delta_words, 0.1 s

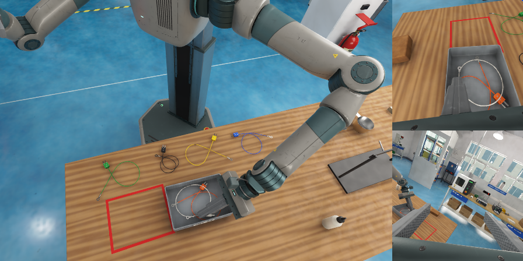R -466 307 410, 57 13 -81, -75 -32 -58, 128. L 69 749 150, -62 74 -25, -37 0 93, 0. Camera 780, 5 85 53, 100 -6 0

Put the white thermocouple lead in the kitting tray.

R tipaway 0 L right 0 open 1
